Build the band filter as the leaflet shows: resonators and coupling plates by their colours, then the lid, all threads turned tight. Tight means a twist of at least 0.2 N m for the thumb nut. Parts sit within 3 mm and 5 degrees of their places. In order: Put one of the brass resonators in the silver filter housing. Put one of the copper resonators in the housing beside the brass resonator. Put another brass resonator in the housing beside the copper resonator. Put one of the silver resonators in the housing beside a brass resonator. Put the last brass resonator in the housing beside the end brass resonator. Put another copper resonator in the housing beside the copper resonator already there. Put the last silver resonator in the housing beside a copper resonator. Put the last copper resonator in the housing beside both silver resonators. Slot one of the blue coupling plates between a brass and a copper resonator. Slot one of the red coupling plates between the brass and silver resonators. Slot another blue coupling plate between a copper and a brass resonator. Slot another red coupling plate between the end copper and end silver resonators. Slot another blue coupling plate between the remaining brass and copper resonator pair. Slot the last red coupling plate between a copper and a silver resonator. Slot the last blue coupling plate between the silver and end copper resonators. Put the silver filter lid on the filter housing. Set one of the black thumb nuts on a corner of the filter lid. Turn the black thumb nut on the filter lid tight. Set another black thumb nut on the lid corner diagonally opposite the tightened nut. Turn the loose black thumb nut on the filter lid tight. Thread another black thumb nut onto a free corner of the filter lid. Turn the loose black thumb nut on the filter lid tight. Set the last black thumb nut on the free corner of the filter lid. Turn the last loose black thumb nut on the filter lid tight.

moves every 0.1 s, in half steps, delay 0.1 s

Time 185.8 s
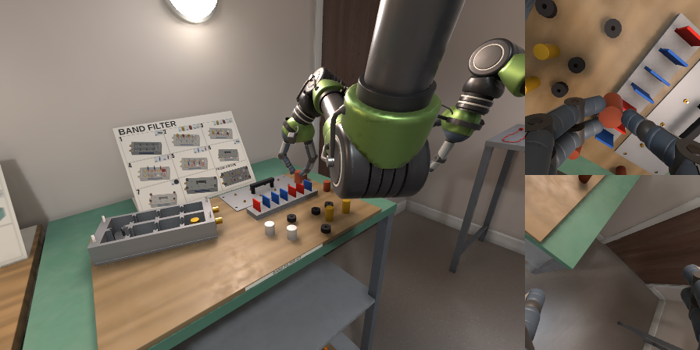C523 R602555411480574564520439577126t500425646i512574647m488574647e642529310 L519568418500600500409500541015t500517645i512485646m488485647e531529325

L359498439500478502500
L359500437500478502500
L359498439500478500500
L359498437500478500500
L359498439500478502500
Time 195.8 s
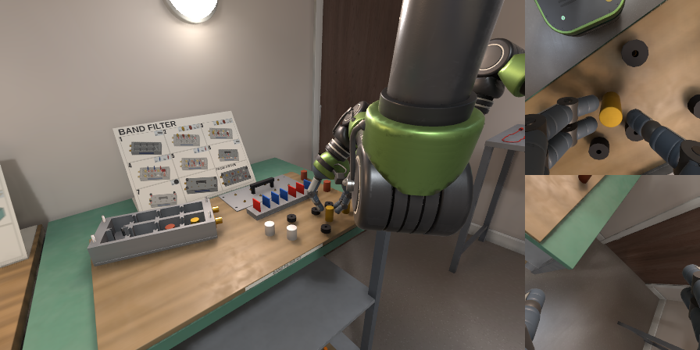C523 R602555411480574564520439577126t500425646i512574647m488574647e642529310 L538587397500600500400500507025t500521645i512480646m488479646e535533312

Lt500495500i500505500m500505500
Lt500495500i500505500m500505500
Lt500501500i500501500m500505500
Lt500499500m500501500
Lt500495498i500504499m500502499
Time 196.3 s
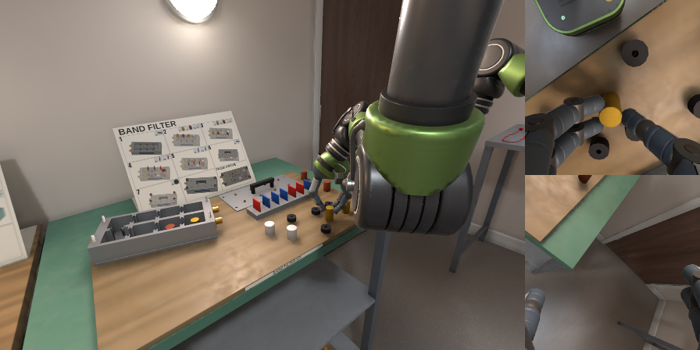C523 R602555411480574564520439577126t500425646i512574647m488574647e642529310 L538587397500600500400500507015t500517646i512484647m488485647e535533312

Lt500490496i500507498m500504498
hold
L500496498t500492497m500505498
L500478498m500506498
L498456498i500507497
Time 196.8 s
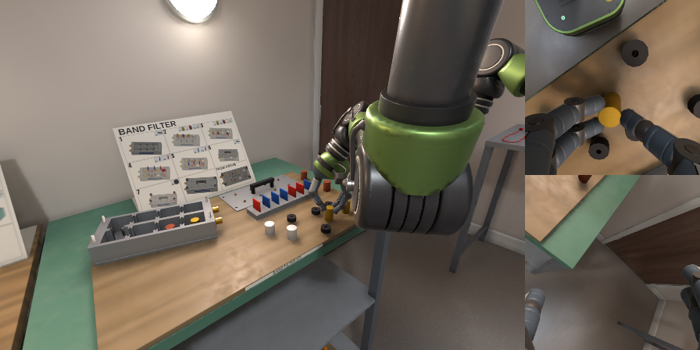C523 R602555411480574564520439577126t500425646i512574647m488574647e642529310 L538587397500600500400500507013t500515645i512484647m488485646e535533312

L490428496i500508497
L476408495
L446404489t500491497i500509497m500507498
L414414484m500508497
L384440478
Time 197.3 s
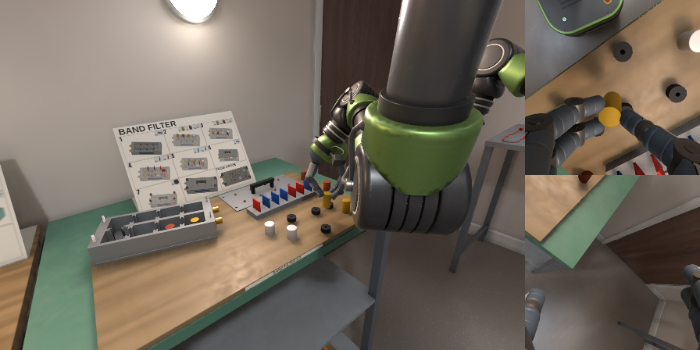C523 R602555411480574564520439577126t500425646i512574647m488574647e642529310 L534574397500600501400500507013t500515645i512484647m488486646e534533312

L365464475i500510496m500507497
L355484473
L351492473
L351496473
L351498473
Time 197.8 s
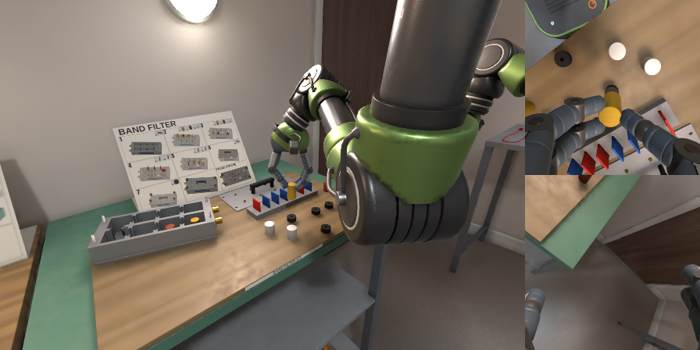C523 R602555411480574564520439577126t500425646i512574647m488574647e642529310 L509567393501600500400501507012t500515645i512485647m488487646e530533308

L353498473
L351498473500498504500
L351498473
L351498473
L351498473500500502500
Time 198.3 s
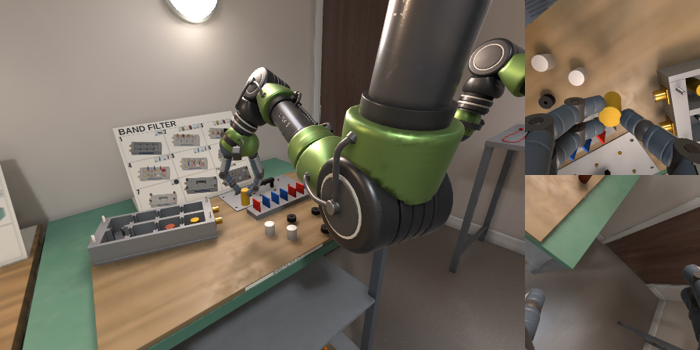C523 R602555411480574564520439577126t500425646i512574647m488574647e642529310 L479567388500600500400500507012t500515645i512485646m488487646e526533308

L351498475
L353498473
L353498475
L353498473
L355498475
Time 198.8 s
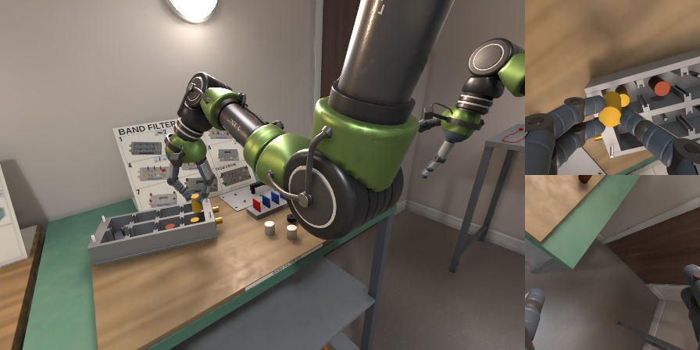C523 R602555411480574564520439577126t500425646i512574647m488574647e642529310 L450567383500600500400500507012t500515645i512485646m488487646e517531314

L363504475
L380510479
L406522482
L434530487
L464526491
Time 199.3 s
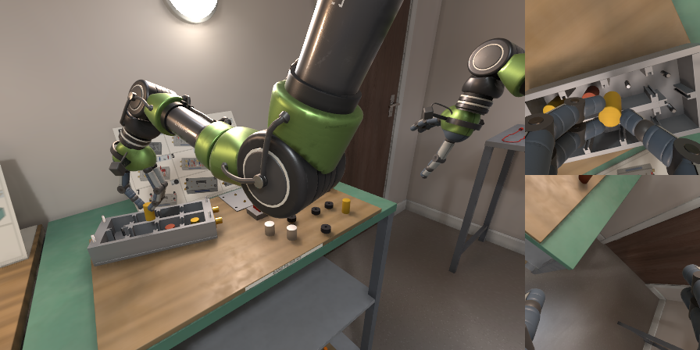C523 R602555411480574564519439577126t500425646i512574647m488574647e642529310 L423569378500600500400500507012t500515645i512485646m488487646e504527320

hold
hold
hold
hold
hold
hold
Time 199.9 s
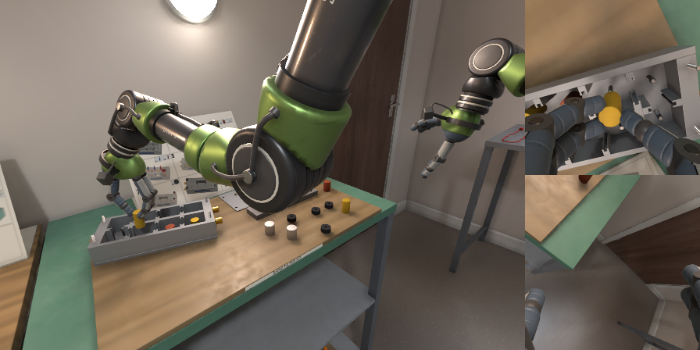C523 R602555411480574564519439576126t500425646i512574647m488574647e642529310 L419572377500600500400500507012t500515645i512485646m488487646e502526320

L504496500
hold
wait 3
L502518500500500494500
L500538500502500490500
L500546500
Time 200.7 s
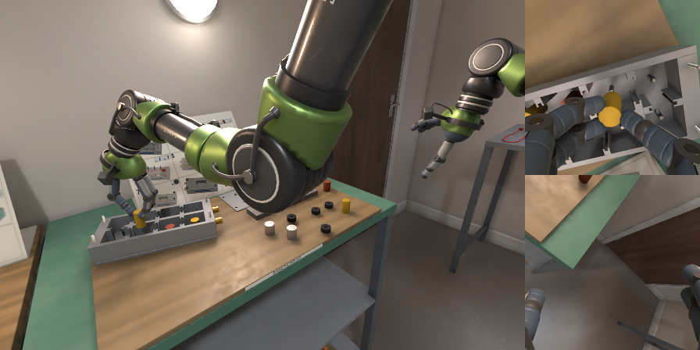C523 R602555411480574564519439576126t500425646i512574647m488574647e642529310 L419573377500600500400500507012t500515645i512485646m488487646e502526320

L500542500
L502532500500500498500
L502524498
L502514498
hold
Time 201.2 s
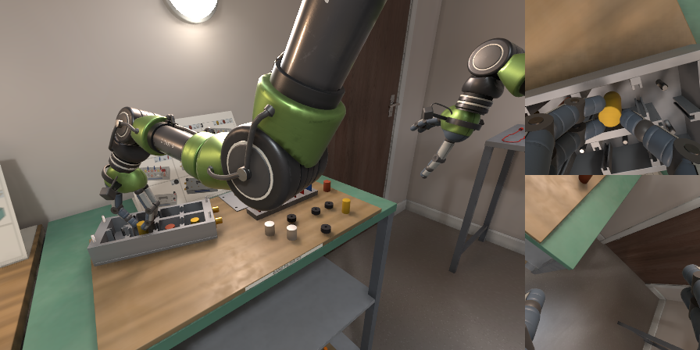C523 R602555411480574564519439576126t500425646i512574647m488574647e642529310 L419581377505600501400504507012t500515645i512485646m488487646e500525321

hold
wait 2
Lt500495498i500505498m500503499
Lt500501500i500501500m500501500
Lt500502500i500498500m500499500
Lt500503500i500497500m500497500
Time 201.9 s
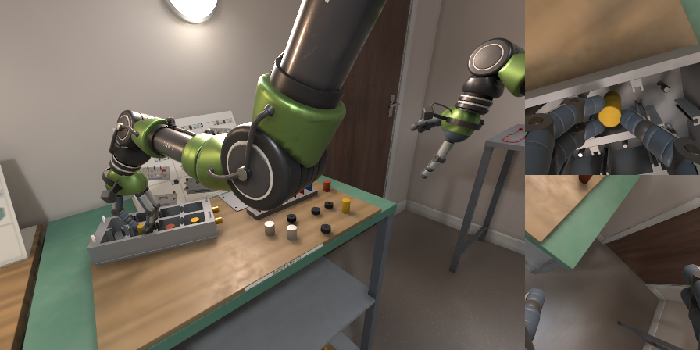C523 R602555411480574564519439576126t500425646i512574647m488574647e642529310 L419582377504600501400504507013t500515645i512485647m488486646e500525321

hold
Li500498500m500497500
Lt500501500m500497500
Lt500501500
L502488498
L502468498
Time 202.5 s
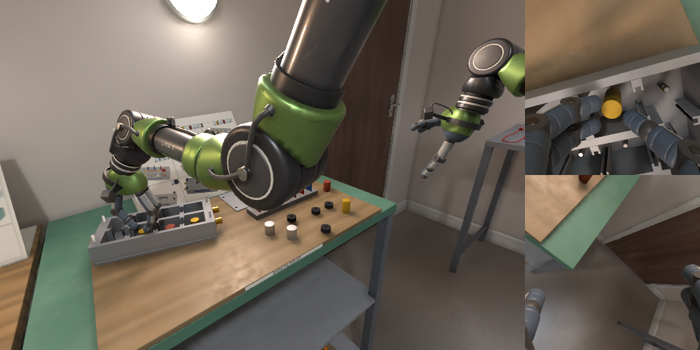C523 R602555411480574564519439576126t500425646i512574647m488574647e642529310 L419582377504600501400504507020t500519645i512481647m488482646e500525321

L518450500500498500500
L542440503500494502500
L578446506500490502500
L610462508500488502500
L634480509500484502500
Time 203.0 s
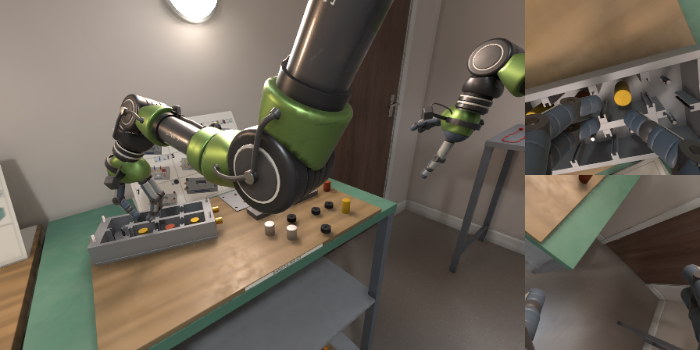C523 R602555411480574564519439576126t500425646i512574647m488574647e642529310 L423574378504600501400504504021t500520645i512481647m488481646e504527320

L646492509500482502500
L650500511500482502500
L650502511498482500500
L650504511498480500500
L650504511498480500500
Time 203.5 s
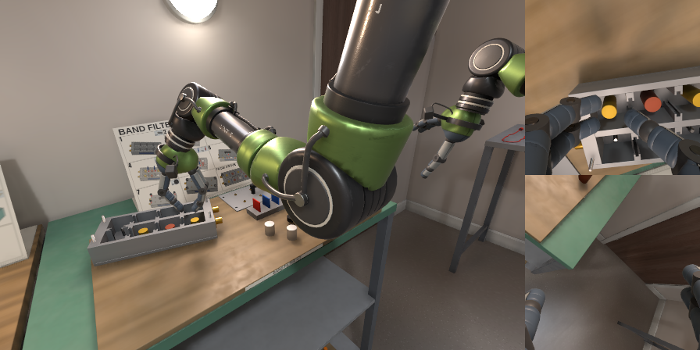C523 R602555411480574564520439576126t500425646i512574647m488574647e642529310 L448572380502600501400502494021t500520645i512481647m488481646e518532313

L650504511500480502500
L650504509500480502500
L644510509500482500500
L632516509498484500500
L608526508498488500500
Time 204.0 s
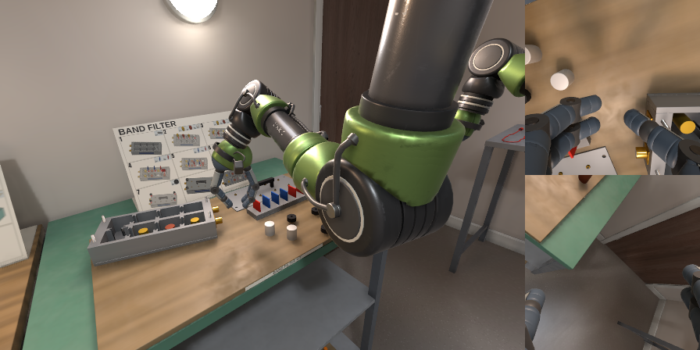C523 R602555411480574564520439576126t500425646i512574647m488574647e642529310 L478572383500600501402500480021t500520645i512481647m488481646e527533307

L580536504498490500500
L550536501
L526526499500496498500
hold
hold
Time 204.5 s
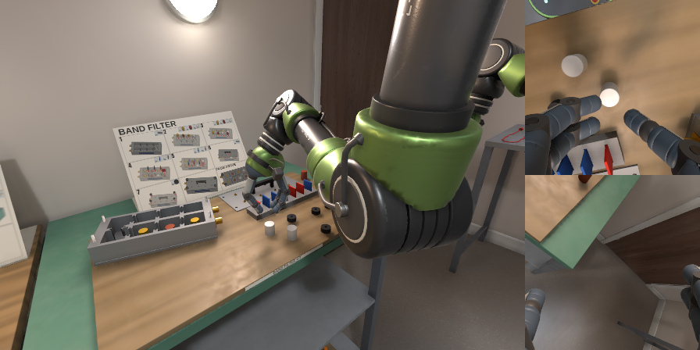C523 R602555411480574564520439577126t500425646i512574647m488574647e642529310 L496579385499600500404499473021t500520645i512481647m488481646e529534305

L502500498
hold
hold
L500518498t500506500i500494500m500494500
L498536498
L498548498
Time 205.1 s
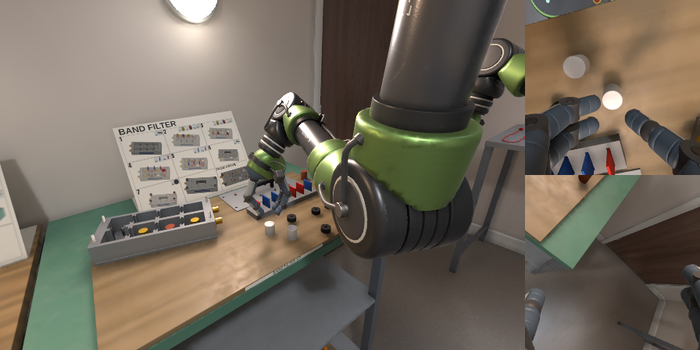C523 R602555411480574564520439577126t500425646i512574647m488574647e642529310 L497580385500600500404500472023t500521645i512480647m488480646e529534305

L500546498i500498500
L500538498
L502530498
L502518498
hold
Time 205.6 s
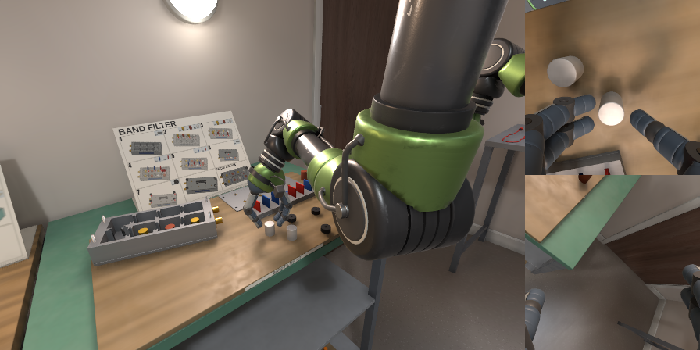C523 R602555411480574564520439577126t500425646i512574647m488574647e642529310 L496589385500600500404500472033t500526645i512476647m488475646e529534305

hold
L500500498
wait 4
L500498498
hold
hold
Lt500496500i500505500m500504500
L500500498
Lt500496500i500505500m500504500
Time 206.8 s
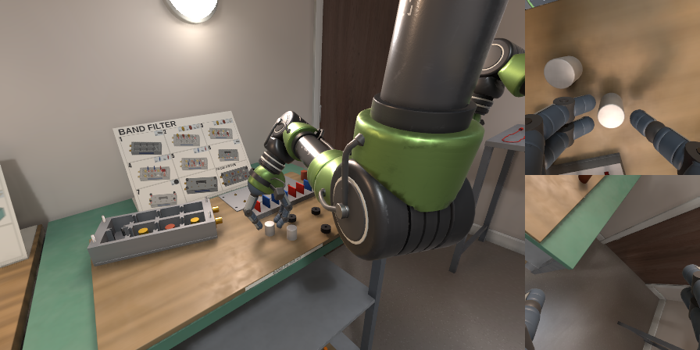C523 R602555411480574564520439577126t500425646i512574647m488574647e642529310 L496590385500600500404500472032t500525645i512476647m488476646e529534305

Lt500496500i500505499m500504500
Lt500496501i500505500m500504501
L500498498t500496500i500505500m500504500
Lt500501500i500499500m500505500
Lt500501500i500499500m500506500
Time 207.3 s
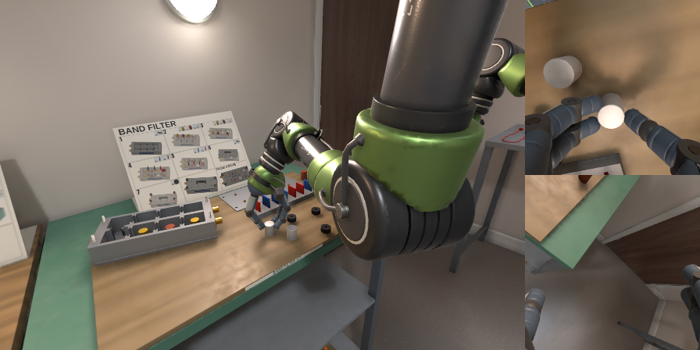C523 R602555411480574564520439577126t500425646i512574647m488574647e642529310 L496590385500600500404500472020t500519646i512482647m488482647e529534305

Lt500497499i500503499m500501500
Lt500492498i500507499m500502499
Lt500491497i500507498m500502498
Lt500493498i500505498
L502488498t500493498i500506498m500505498
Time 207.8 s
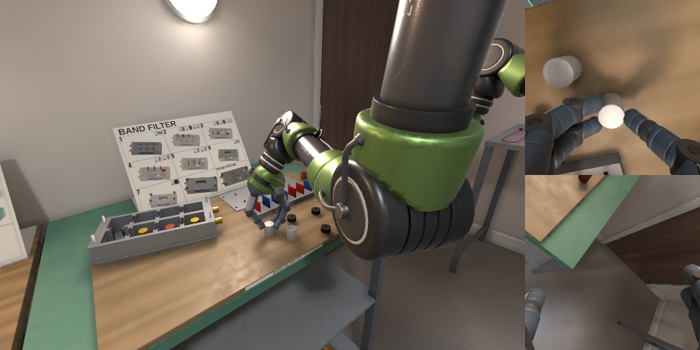C523 R602555411480574564520439577126t500425646i512574647m488574647e642529310 L496590385500600500404500472018t500519645i512483647m488484647e529534305

L502470498502498500500t500492497i500507497
L494446496502494500500m500506498
L484424494500488500500
L460416491500482500500i500508498
L428420490500478500500t500492497i500509497m500507497
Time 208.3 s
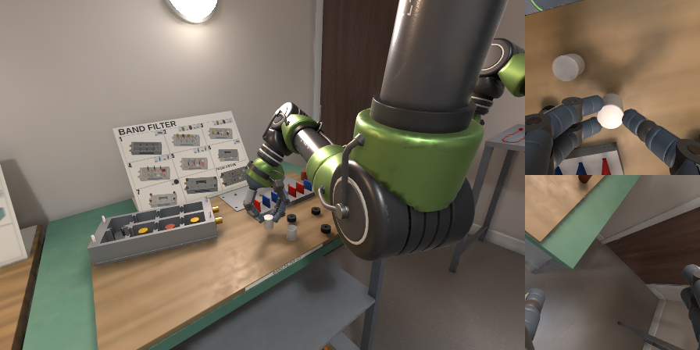C523 R602555411480574564520439577126t500425646i512574647m488574647e642529310 L496585385500600501404500471017t500518645i512483647m488483646e529534305

L398438486500474500500t500490497i500510497m500508497
L378460483500470500500
L366480479500468500500
L362490479500466500500
L360494479500466500500
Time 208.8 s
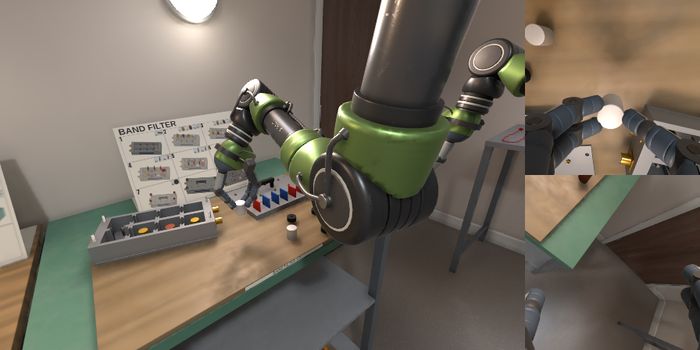C523 R602555411480574564520439577126t500425646i512574647m488574647e642529310 L476572382501600500412501453017t500517645i512483647m488484646e524533312

L360496479500466502500
L360498479500464502500
L360498479500464502500
L360498479500466502500
L360498479500466502500
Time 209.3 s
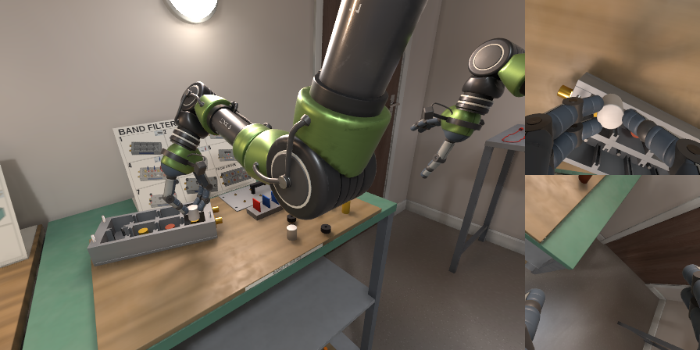C523 R602555411480574564520439577126t500425646i512574647m488574647e642529310 L448572378501600501425501434017t500517645i512483647m488484646e512529321

L360496479500468502500
L361496477500468500500
L368498479500470500500
L380502481500474502500
L400508484500478502500
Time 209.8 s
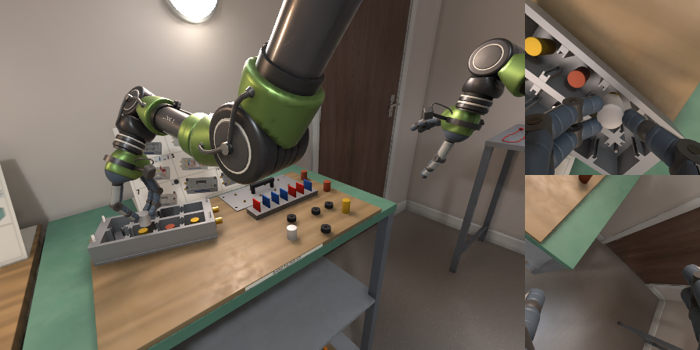C523 R602555411480574564519439576126t500425646i512574647m488574647e642529310 L420572374501600501442501419017t500517645i512483647m488484646e494519330

L422514488500484502500
L448514491500488502500
L472510495
hold
hold
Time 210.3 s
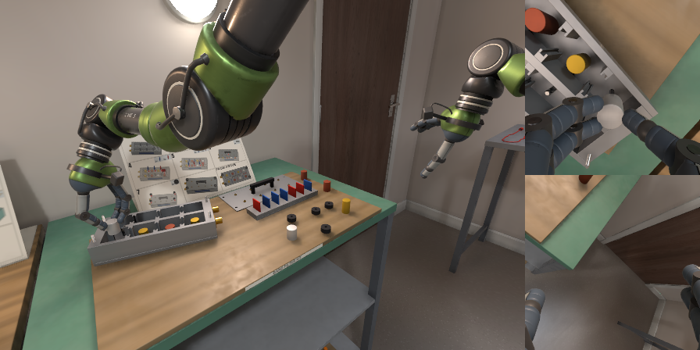C523 R602555411480574564519439576126t500425646i512574647m488574647e642529310 L404575372500600500452501412017t500517645i512483647m488484646e481510334

hold
L502496498
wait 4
L504496500
hold
hold
L506514502500500496500
L506530504500502494500
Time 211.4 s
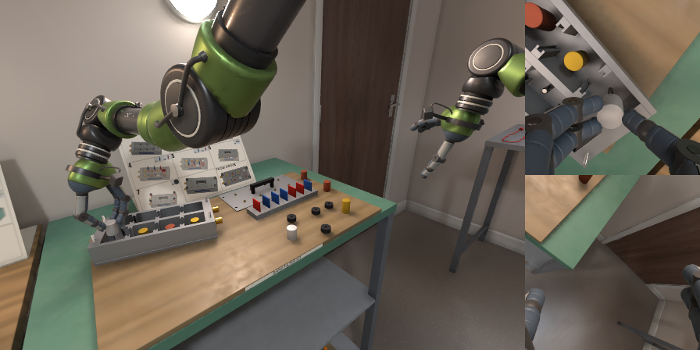C523 R602555411480574564519439576126t500425646i512574647m488574647e642529310 L404575372500600500452500412017t500517645i512483647m488484646e481509334

L504542502500502494500
L502540500i500511496m500507498
L502528498500500498500
hold
hold
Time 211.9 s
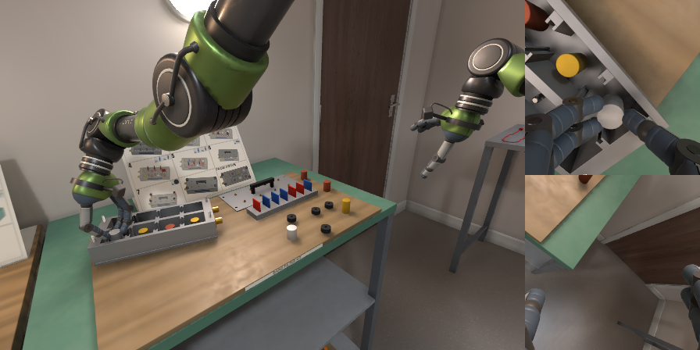C523 R602555411480574564519439576126t500425646i512574647m488574647e642529310 L404582372503600500451502413017t500517645i512483647m488484646e478506336

hold
hold
L504498500t500493497i500508497m500505498
Lt500498499i500503499m500502499
Lt500501500i500499500m500499500
Lt500502500i500498500m500498500
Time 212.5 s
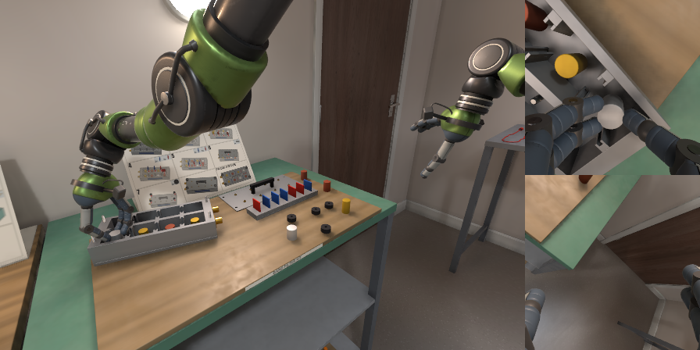C523 R602555411480574564519439576126t500425646i512574647m488574647e642529310 L404583372503600500452502413017t500518645i512483647m488484646e478506336

Lt500502500i500497500m500497500
hold
L502494498
L502476498
L508456500
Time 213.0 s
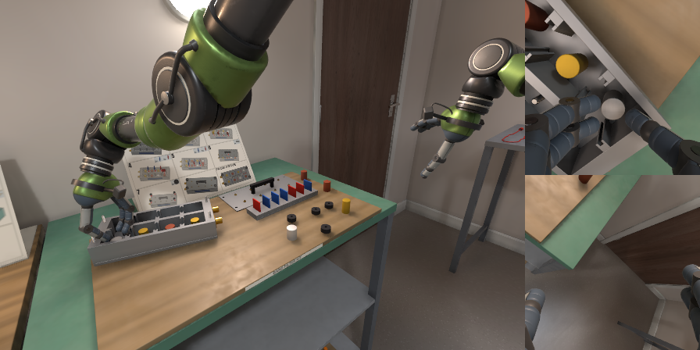C523 R602555411480574564519439576126t500425646i512574647m488574647e642529310 L404583373503600500452502413023t500521645i512480647m488481646e478506337

L530442505500506500500m500499500
L558438511500512500500
L594452518500520500500
L623466523498524502500
L641484529498528500500
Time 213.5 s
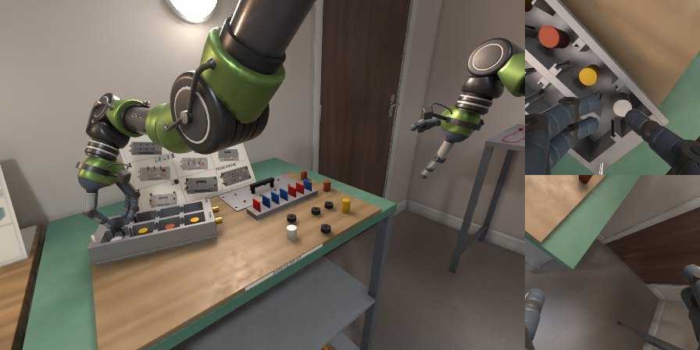C523 R602555411480574564519439576126t500425646i512574647m488574647e642529310 L411574374503600500447502415024t500521645i512480647m488480646e485513334

L649492531500528500500
L649496531500530500500
L649498531500532500500
L649500531500532500500
L649500531500534500500
